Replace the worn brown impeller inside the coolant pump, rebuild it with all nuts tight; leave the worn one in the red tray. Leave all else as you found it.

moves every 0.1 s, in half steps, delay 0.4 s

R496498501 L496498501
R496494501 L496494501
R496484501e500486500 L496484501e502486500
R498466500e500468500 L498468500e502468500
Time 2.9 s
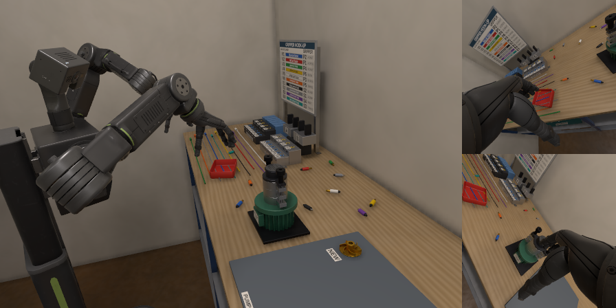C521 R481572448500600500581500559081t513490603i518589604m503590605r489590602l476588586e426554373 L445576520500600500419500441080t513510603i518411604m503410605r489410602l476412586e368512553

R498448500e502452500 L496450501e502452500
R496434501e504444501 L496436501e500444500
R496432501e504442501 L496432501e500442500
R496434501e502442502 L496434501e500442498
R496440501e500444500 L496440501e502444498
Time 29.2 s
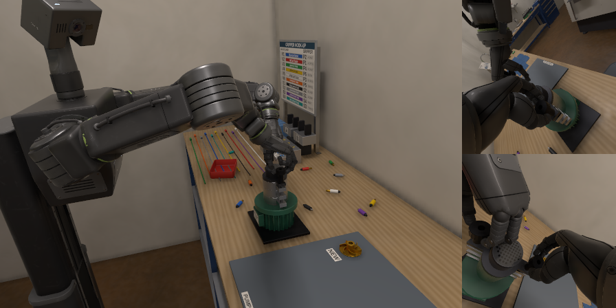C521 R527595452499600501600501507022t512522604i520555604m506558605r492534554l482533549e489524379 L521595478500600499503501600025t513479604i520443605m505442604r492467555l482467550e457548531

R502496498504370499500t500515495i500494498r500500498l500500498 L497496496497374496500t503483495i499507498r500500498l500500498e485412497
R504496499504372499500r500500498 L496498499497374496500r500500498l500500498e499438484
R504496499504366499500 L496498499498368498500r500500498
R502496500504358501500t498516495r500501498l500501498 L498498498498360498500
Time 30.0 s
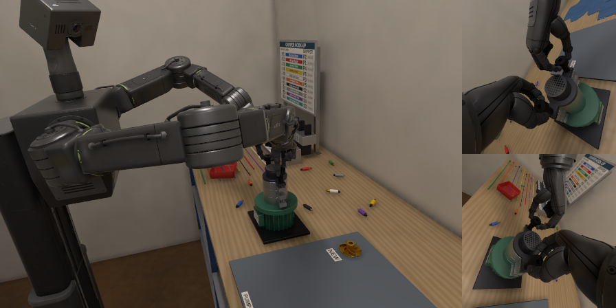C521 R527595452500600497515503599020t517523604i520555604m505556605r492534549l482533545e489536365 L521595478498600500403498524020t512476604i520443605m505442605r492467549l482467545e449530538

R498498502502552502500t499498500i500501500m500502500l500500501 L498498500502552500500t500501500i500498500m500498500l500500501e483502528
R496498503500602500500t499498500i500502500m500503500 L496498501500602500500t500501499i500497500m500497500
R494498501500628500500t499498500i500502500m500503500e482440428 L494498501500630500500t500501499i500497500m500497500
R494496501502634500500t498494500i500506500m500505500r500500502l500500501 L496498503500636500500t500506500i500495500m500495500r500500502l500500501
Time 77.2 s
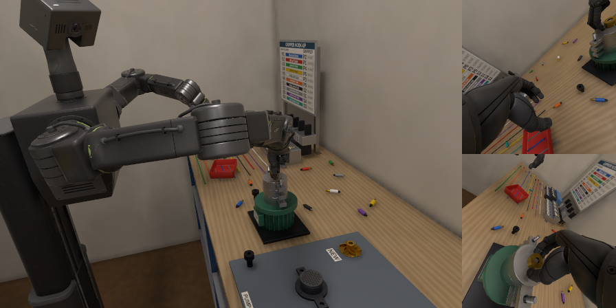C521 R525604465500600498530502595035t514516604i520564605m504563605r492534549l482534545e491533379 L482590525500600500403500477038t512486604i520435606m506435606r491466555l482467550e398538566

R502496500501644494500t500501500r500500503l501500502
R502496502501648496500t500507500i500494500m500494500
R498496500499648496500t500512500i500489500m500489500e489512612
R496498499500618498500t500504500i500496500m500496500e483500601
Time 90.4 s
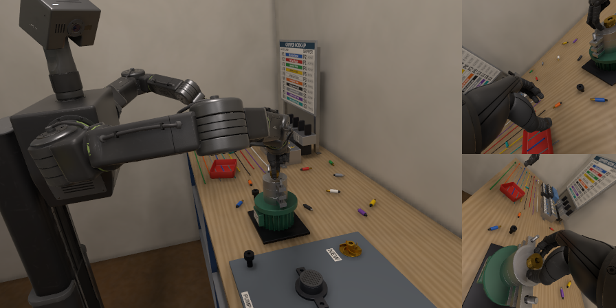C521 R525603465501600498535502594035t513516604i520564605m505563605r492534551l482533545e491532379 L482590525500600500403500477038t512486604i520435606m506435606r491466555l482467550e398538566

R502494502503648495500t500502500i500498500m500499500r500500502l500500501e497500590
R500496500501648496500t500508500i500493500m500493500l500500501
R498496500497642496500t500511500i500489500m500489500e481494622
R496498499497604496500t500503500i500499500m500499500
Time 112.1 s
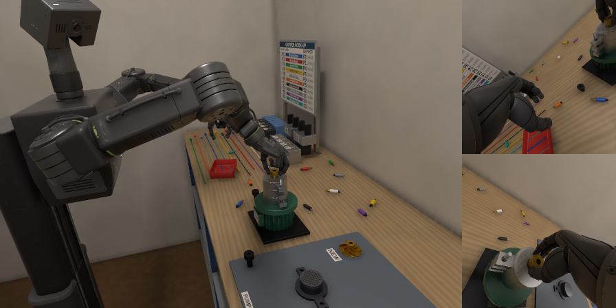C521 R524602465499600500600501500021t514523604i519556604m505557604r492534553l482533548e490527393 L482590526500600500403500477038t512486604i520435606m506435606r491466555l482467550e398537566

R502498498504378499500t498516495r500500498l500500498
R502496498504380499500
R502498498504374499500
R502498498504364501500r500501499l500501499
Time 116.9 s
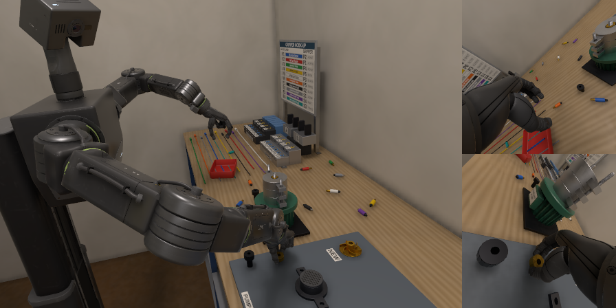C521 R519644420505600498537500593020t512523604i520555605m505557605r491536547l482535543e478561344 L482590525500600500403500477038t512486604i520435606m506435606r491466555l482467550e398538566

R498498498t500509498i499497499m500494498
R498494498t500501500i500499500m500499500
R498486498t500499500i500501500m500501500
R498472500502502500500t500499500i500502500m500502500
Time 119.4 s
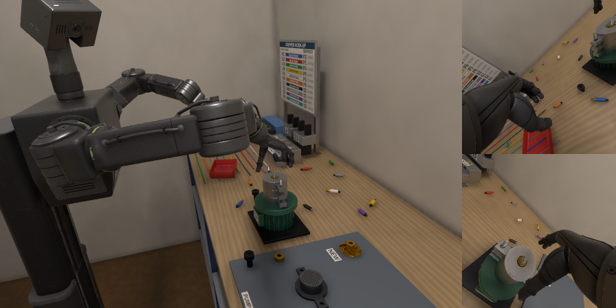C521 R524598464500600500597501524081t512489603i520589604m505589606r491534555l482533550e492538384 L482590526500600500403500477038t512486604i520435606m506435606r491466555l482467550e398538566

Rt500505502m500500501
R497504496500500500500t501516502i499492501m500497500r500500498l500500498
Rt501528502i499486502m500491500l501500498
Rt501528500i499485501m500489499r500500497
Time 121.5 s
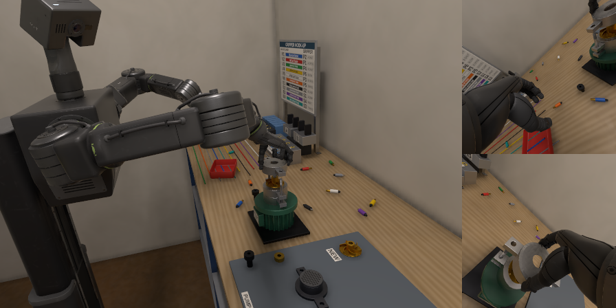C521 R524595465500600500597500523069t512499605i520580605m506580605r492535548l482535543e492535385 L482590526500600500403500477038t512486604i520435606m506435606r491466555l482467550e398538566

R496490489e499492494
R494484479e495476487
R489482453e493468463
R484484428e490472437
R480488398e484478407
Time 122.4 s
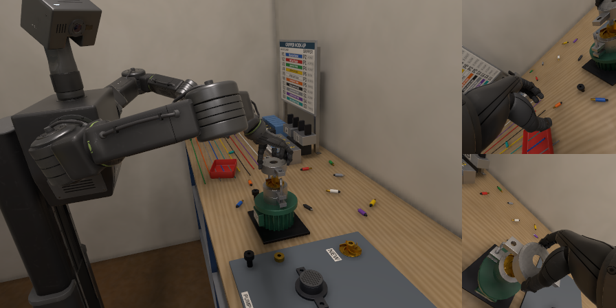C521 R523593459500600500597500523069t513499605i520580605m506580605r492535547l481536543e491531380 L482590526500600500403500477038t512486604i520435606m506435606r491466555l482467550e398538566

R470510359e437520368
R471522361e430540373
R471536365e421546377
R473554371
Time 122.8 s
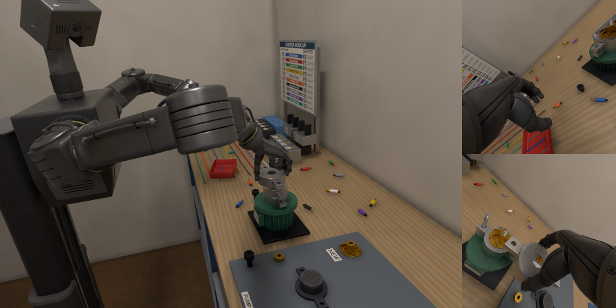C521 R519593439500600501597499523069t513499605i520580605m506580605r492535547l481536543e486529360 L482590525500600500403500477038t512486604i520435606m506435606r491466555l482467550e398538566

R474568379
R477586392
R479600406
R483614424
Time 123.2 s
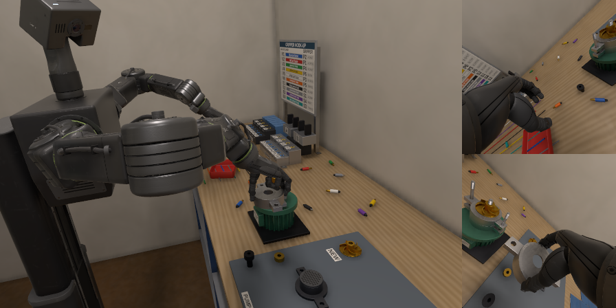C521 R515596416500600501597499523069t513499605i520580605m506580605r492535547l481536543e474534338 L482590525500600500403500477038t512486604i520435606m506435606r491466555l482467550e398538566

R484620438
R486624452
R489618465
R492602479
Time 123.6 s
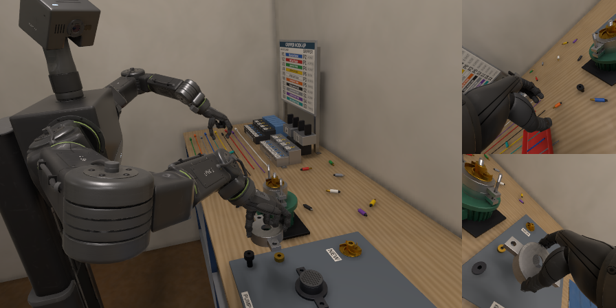C521 R511612396500600500597500523069t513499605i520580605m506580605r492535547l481536543e459546323 L482590525500600500403500477038t512486604i520435606m506435606r491466555l482467550e398538566

R494580489
R495554497
R496532501
R498514500502500500500
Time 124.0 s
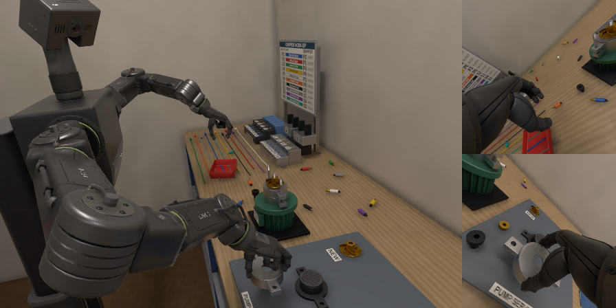C521 R509630389500600500597500523069t513499605i520580605m506580605r492535547l481536543e458551322 L482590525500600500403500477038t512486604i520435606m506435606r491466555l482467550e398538566

R498504500
hold
hold
hold
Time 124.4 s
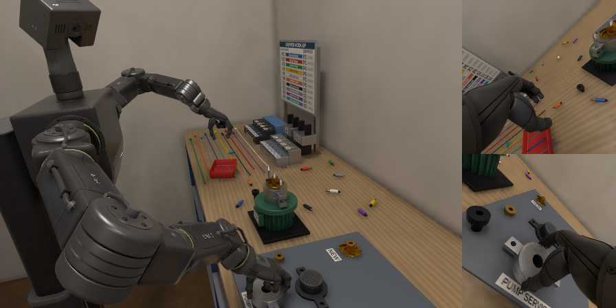C521 R508641388500600500597500523069t513499605i520580605m506580605r492535547l481536543e460555325 L482590525500600500403500477038t512486604i520435606m506435606r491466555l482467550e398538566

Rt501514501i500492501m499494500
R498494500t500501500i500500501m500500501
R498486500t500499500i500501500m500501500
R498474500t500499500i500501500m500501500
R498452502t500499501i500502500m500502500
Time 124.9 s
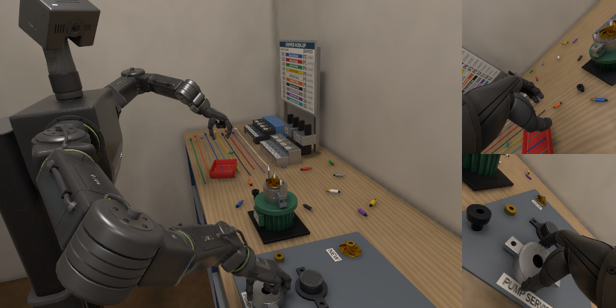C521 R508642388500600501597500523069t513499605i520580605m506580605r492535547l481536543e460555325 L482590525500600500403500477038t512486604i520435606m506435606r491466555l482467550e398538566

R499428504t500498500i500503500m500503500
R502402518t500495499i500506499m500507500r500499503l501498502
R504386532t500501500i499498500m500498500r500499508l501497507
R508380549t500508500i499490500m500490500
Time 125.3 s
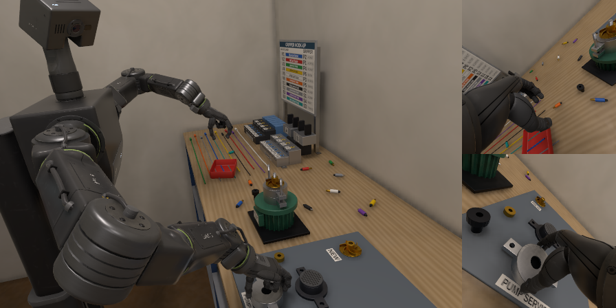C521 R509639388500600501597500523074t512496605i520583605m506582606r492535547l481536543e459554324 L482590525500600500403500477038t512486604i520435606m506435606r491466555l482467550e398538566

R511380565t500512500i500488500
R514388581t500510500i500490500m500489500l500500502
R516398593t500509500i500489500m500489500e568454556
R517412605t500511500i500488500m500488500
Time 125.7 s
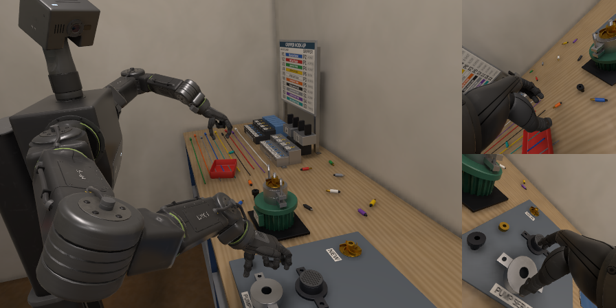C521 R509622392500600501597500523072t513497605i520581606m506582606r492534554l482533548e457550322 L482590525500600500403500477038t512486604i520435606m506435606r491466555l482467550e398538566

R519424615t500510500i500491500m500494500
R520440622t500503500m500495500
R521452628t500503500
R522464632t500502499i500498499m500496499e576472626
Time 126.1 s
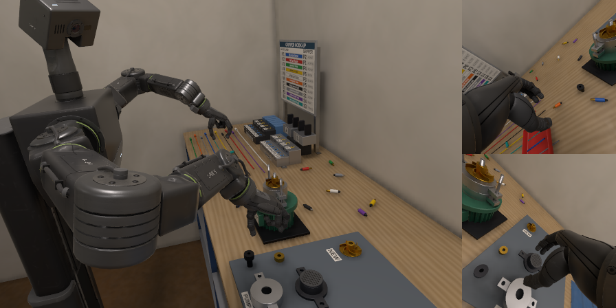C521 R512606404500600501597500523048t513508605i520568606m506569606r492534555l482532550e464545327 L482590525500600500403500477038t512486604i520435606m506435606r491466555l482467550e398538566

R521474637500500500500t501508498i500495499m500495498r500500498l500501498e566460636
R523484636t500502500i500499500m500499500r500499500l500501500e554460640
R523492636500500498500t500499500i500502500m500501500r500500501e542470643
R522496632r500500501l500500501
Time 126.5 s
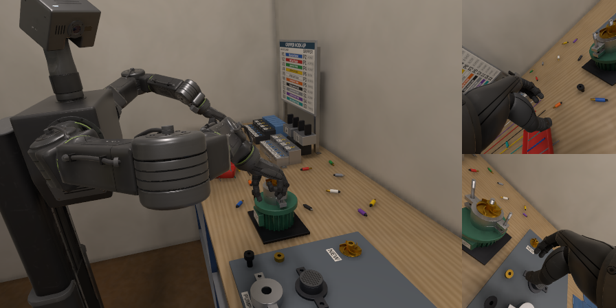C521 R516597424499600500597501523035t513515605i520562606m506563606r492534555l482532550e478539342 L482590525500600500403500477038t512486604i520435606m506435606r491466555l482467550e398538565

R521502626m500501500
R518518602
R513536575
R508552541
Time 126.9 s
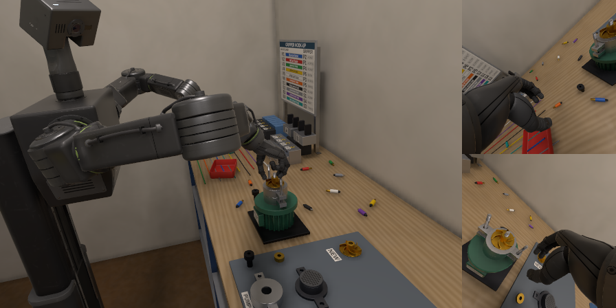C521 R521594446499600499597501523030t513518604i520561605m506561605r492534555l482533550e488533364 L482590526500600500403500477038t512486604i520435606m506435606r491466555l482467550e398538566

R503562516t500502500i500499500m500498500e505534527
R500556502t500505500i500496500m500495500
R499542496
Rt500504500i500496500m500495500
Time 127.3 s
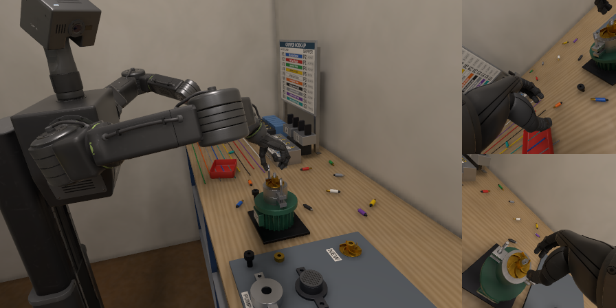C521 R524598463499600499597501523032t513517604i520562605m506561605r492534555l482533550e492534383 L482590526500600500403500477038t512486604i520435606m506435606r491466555l482467550e398538566

Rt500503500i500497500m500495500
Rt500503500i500497500m500495500
Rt500503500i500497500m500495500
Rt500503500i500497500m500495500
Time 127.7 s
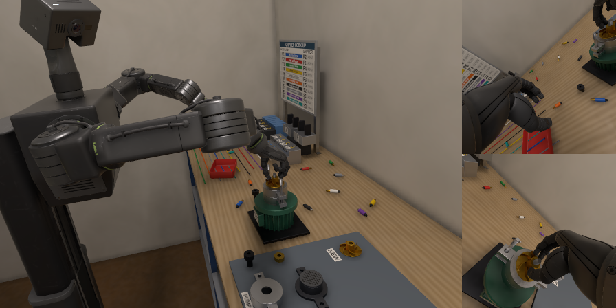C521 R524606465500600500597500523024t513521604i520558605m506557605r492534555l482533550e492539387 L482590525500600500403500477038t512486604i520435606m506435606r491466555l482467550e398538566

Rt500498500i500497500m500500499
R498500498i500497500m500501499
Ri500496501
R498496498t500501500i500500501
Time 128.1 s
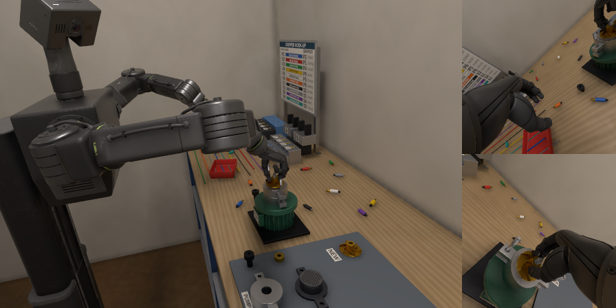C521 R524607465500600500597500523017t513523604i520554605m506552606r492534555l482533550e492540387 L482590526500600500403500477038t512486604i520435606m506435606r491466555l482467550e398538566

R497488496t500507499i500499499m499497499
R497476496t501512498i499497498m499495499r500500497l500500498
R499462496t500509498l501500498
R500446498t500508497i499496498m500495498
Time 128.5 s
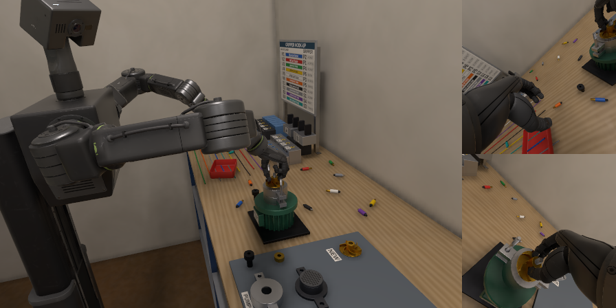C521 R524607465500600500597500523018t513522604i520552606m506553605r492534555l482533550e492540387 L482590526500600500403500477038t512486604i520435606m506435606r491466555l482467550e398538566

R500436498t500508498r500500498l501500498
R497442496t500510497i499495498m500495497r500500498
R497456496t501512497m500494498r500500498l500500498e496474499
R497474496t501513496i499495499m500494498r500500498l500500498
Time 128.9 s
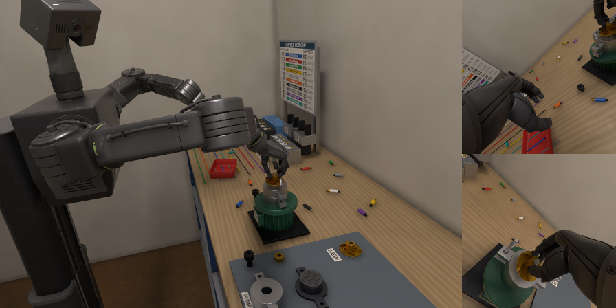C521 R524603465500600500597500523014t513525604i520552605m505552605r492534553l482533548e492539386 L482590526500600500403500477038t512486604i520435606m506435606r491466555l482467550e398538566

Ri499494499r500500498
Rm500493497r500500498l500500498
Rt500512496r500501498
hold
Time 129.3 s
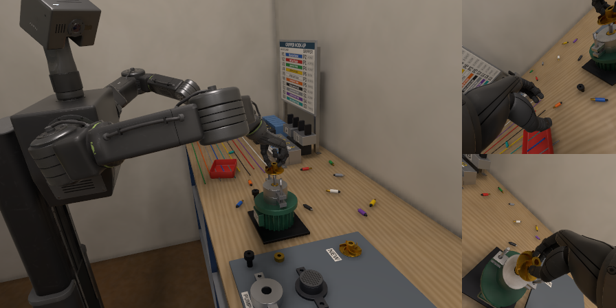C521 R524595465500600500597500523014t513525604i519551604m505551605r492534551l482533546e492534385 L482590526500600500403500477038t512486604i520435606m506435606r491466555l482467550e398538566

hold
R500492492
R502488481r499501499l500501499
R508484458
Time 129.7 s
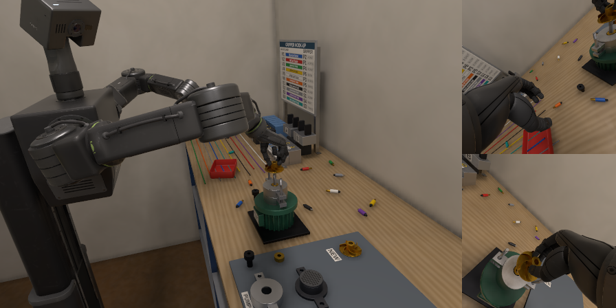C521 R524594465500600500597500523014t513526604i519552605m505551605r492534548l482533544e491533385 L482590526500600500403500477038t512486604i520435606m506435606r491466555l482467550e398538566

R514486434
R522490406
R526496385e484502399
R528510374e477504392
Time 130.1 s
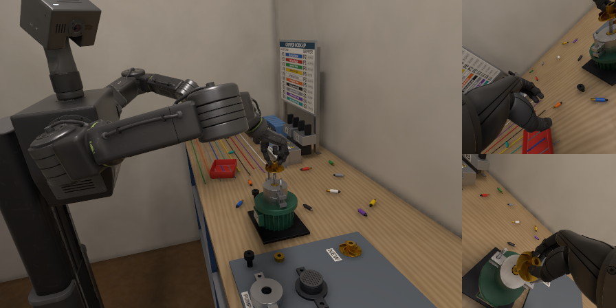C521 R525593462500600500597500523014t513525604i519552605m505551605r491535547l482534543e491532383 L482590526500600500403500477038t512486604i520435606m506435606r491466555l482467550e398538566

R528528374e474512397
R525556387
R522582406
R516606427
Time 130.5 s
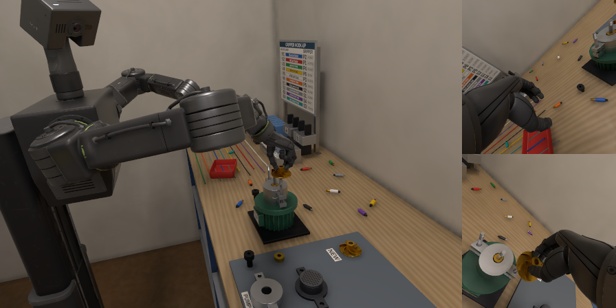C521 R529592446500600500597500523014t513525604i519551605m505551605r491535547l482534543e489532367 L482590525500600500403500477038t512486604i520435606m506435606r491466555l482467550e398538566

R512620445
R507628462e503566493
R503630473e505562507
R500626482e507560517
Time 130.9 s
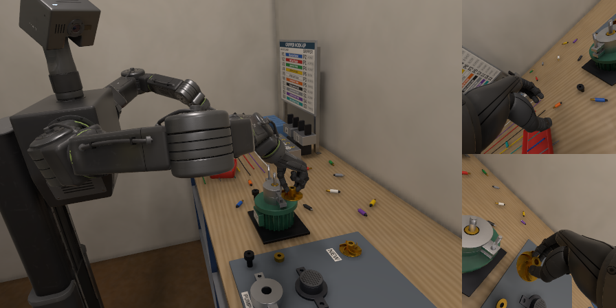C521 R533604429500600500597500523014t513525604i519551605m505551605r491535547l482534543e485539355 L482590525500600500403500477038t512486604i520435606m506435606r491466555l482467550e398538566

R499616486m500492496r500501500l500501500
R498594492
R497572496
R498548498
